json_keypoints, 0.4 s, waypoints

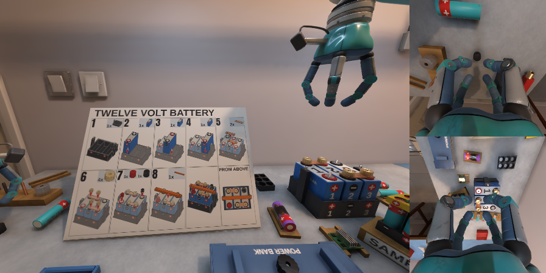R 350 -377 284, 0 0 -100, 46 -89 1, 31, tips 0 -22 123, 22 0 123, 0 22 123, -23 0 123. L 545 315 74, 0 0 -100, -85 -53 0, 31, tips 0 23 123, 23 0 123, 0 -22 123, -23 0 123. Base. Head -20 14. Camera 164 -32 281, 91 -33 -25, -34 -94 0
{"right": {"points": [349.4, -376.0, 403.9, 338.0, -353.8, 283.8, 361.4, -399.3, 284.1], "thumb": [0.0, -22.2, 122.8], "index": [22.5, 0.0, 123.3], "middle": [0.0, 22.3, 122.7], "ring": [-22.7, 0.0, 122.9]}, "left": {"points": [545.5, 314.1, 193.8, 523.5, 301.1, 73.8, 567.1, 328.3, 73.8], "thumb": [0.0, 22.5, 123.0], "index": [22.8, 0.0, 123.0], "middle": [0.0, -22.2, 122.7], "ring": [-22.6, 0.0, 122.9]}, "base": [0.0, 0.0, 0.000], "head": [-0.351, 0.249]}

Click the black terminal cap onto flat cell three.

{"right": {"points": [349.7, -376.0, 403.8, 338.4, -354.0, 283.7, 361.6, -399.2, 284.0], "thumb": [0.0, -22.4, 122.8], "index": [22.4, 0.0, 123.3], "middle": [0.0, 22.2, 122.7], "ring": [-22.8, 0.0, 122.9]}, "left": {"points": [544.8, 312.2, 142.6, 523.5, 298.8, 22.5, 567.3, 326.1, 22.8], "thumb": [0.0, 22.1, 123.0], "index": [22.4, 0.0, 123.1], "middle": [0.0, -22.1, 123.0], "ring": [-22.1, 0.0, 123.4]}}
